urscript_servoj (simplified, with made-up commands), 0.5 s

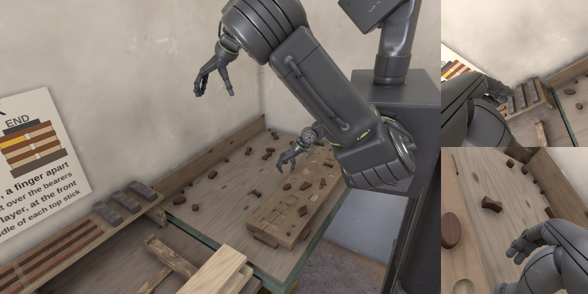R joints -27 65 -10 102 66 -21 -14, 364 -385 97, 3 1 -100, 92 40 3, 32, tips 12 17 105, 20 62 105, 6 62 105, -8 34 56, -18 33 51. L joints 146 17 -116 100 106 -68 75, 485 5 608, 0 0 -100, -100 0 0, 81, tips 13 10 103, 18 -89 104, 3 -90 105, -11 -90 102, -24 -88 86. Torso joints 905. Base. Camera 124 681 837, 42 -77 -47, -90 -42 -11
right: servoj([-0.4733, 1.1322, -0.1797, 1.7764, 1.1435, -0.3714, -0.2484])
right: rq_move(154)
right: set_thumb([0.012, 0.017, 0.105])
right: set_index([0.020, 0.062, 0.105])
right: set_middle([0.006, 0.062, 0.105])
right: set_ring([-0.008, 0.034, 0.056])
right: set_little([-0.018, 0.033, 0.051])
left: servoj([2.5533, 0.3022, -2.0222, 1.7426, 1.8490, -1.1906, 1.3138])
left: rq_move(0)
left: set_thumb([0.013, 0.010, 0.103])
left: set_index([0.018, -0.089, 0.104])
left: set_middle([0.003, -0.090, 0.105])
left: set_ring([-0.011, -0.090, 0.102])
left: set_little([-0.024, -0.088, 0.086])
set_torso([0.905])
set_base([0.000, 0.000, 0.0000])

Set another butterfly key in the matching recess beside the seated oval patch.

right: servoj([0.0994, 0.9148, -0.5124, 1.5913, 1.3214, -0.7265, -0.7352])
right: rq_move(156)
right: set_middle([0.005, 0.062, 0.105])
left: servoj([2.5531, 0.3020, -2.0220, 1.7436, 1.8492, -1.1902, 1.3148])
set_base([0.000, 0.000, 0.0001])
